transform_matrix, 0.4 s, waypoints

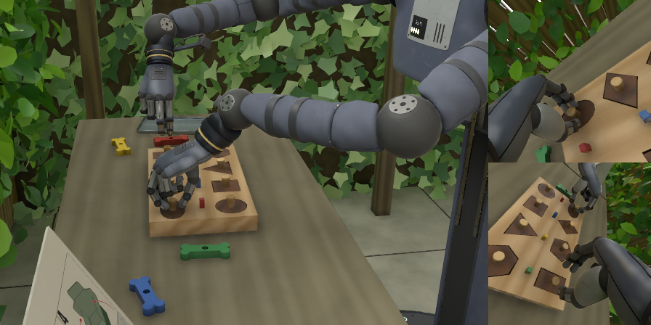R 563 -314 103, 0 0 -100, 37 93 0, 29, tips 14 25 124, 23 69 125, 6 69 125, -10 41 66, -22 39 59. L 631 -53 52, 7 -4 -100, -96 29 -8, 16, tips 15 -32 124, 24 -64 126, 6 -62 125, -10 -40 58, -22 -41 52. Base. Camera 933 959 594, -37 -84 -40, -92 40 1
right matrix: -0.927 0.374 -0.004 0.563 0.374 0.927 -0.001 -0.314 0.003 -0.002 -1.000 0.103; gripper: 0.029; thumb: 0.014 0.025 0.124; index: 0.023 0.069 0.125; middle: 0.006 0.069 0.125; ring: -0.010 0.041 0.066; little: -0.022 0.039 0.059
left matrix: -0.288 -0.955 0.067 0.631 -0.957 0.286 -0.042 -0.053 0.021 -0.077 -0.997 0.052; gripper: 0.016; thumb: 0.015 -0.032 0.124; index: 0.024 -0.064 0.126; middle: 0.006 -0.062 0.125; ring: -0.010 -0.040 0.058; little: -0.022 -0.041 0.052
base: 0.000 0.000 0.000

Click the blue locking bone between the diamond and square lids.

right matrix: -0.927 0.374 0.001 0.562 0.374 0.927 0.006 -0.314 0.002 0.006 -1.000 0.103; thumb: 0.015 0.025 0.124; little: -0.021 0.039 0.059
left matrix: -0.288 -0.955 0.068 0.646 -0.957 0.286 -0.042 -0.025 0.021 -0.077 -0.997 0.086; gripper: 0.034; thumb: 0.015 -0.023 0.124; index: 0.024 -0.071 0.126; middle: 0.006 -0.072 0.126; ring: -0.010 -0.040 0.064; little: -0.021 -0.039 0.059
base: -0.001 0.000 0.000
